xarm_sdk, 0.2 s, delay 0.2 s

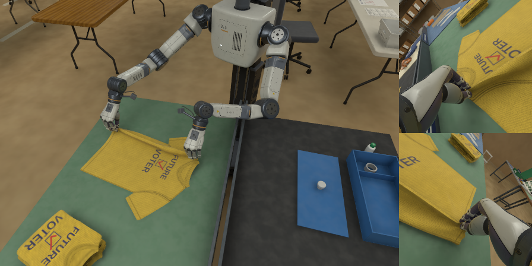R 745 -279 853, 0 0 -100, 98 20 0, 0, tips 15 41 125, 22 53 126, 4 52 126, -12 47 122, -28 49 110. L 658 133 852, 0 0 -100, -98 -21 0, 0, tips 16 -38 126, 21 -52 126, 3 -50 126, -12 -47 122, -28 -49 110. Camera 1248 616 1769, -56 -42 -71, -59 81 0
right.set_servo_cartesian([744.5, -279.2, 853.0, -179.8, -0.1, 101.7])
right.set_gripper_position(0)
right.move_thumb(14.9, 41.5, 125.2)
right.move_index(22.2, 52.7, 126.3)
right.move_middle(3.9, 52.1, 126.4)
right.move_ring(-12.5, 46.6, 122.1)
right.move_little(-27.5, 48.9, 109.6)
left.set_servo_cartesian([658.3, 133.0, 852.2, -179.8, -0.1, -77.9])
left.set_gripper_position(0)
left.move_thumb(15.9, -37.7, 125.7)
left.move_index(21.4, -52.1, 126.2)
left.move_middle(2.7, -50.3, 126.3)
left.move_ring(-12.4, -47.2, 121.9)
left.move_little(-27.6, -49.4, 109.6)

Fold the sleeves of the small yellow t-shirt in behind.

right.set_servo_cartesian([729.8, -281.2, 911.6, -179.9, -0.1, 100.2])
right.move_thumb(21.1, 86.0, 98.8)
right.move_index(18.2, 27.3, 113.2)
right.move_middle(4.9, 37.9, 118.4)
right.move_ring(-12.5, 47.4, 122.0)
right.move_little(-27.5, 49.2, 109.6)
left.set_servo_cartesian([648.5, 132.7, 909.7, -179.8, -0.1, -79.2])
left.move_thumb(21.6, -84.6, 97.8)
left.move_index(17.7, -25.2, 111.9)
left.move_middle(5.7, -36.2, 118.1)
left.move_ring(-12.4, -47.4, 121.9)
left.move_little(-27.5, -49.4, 109.6)
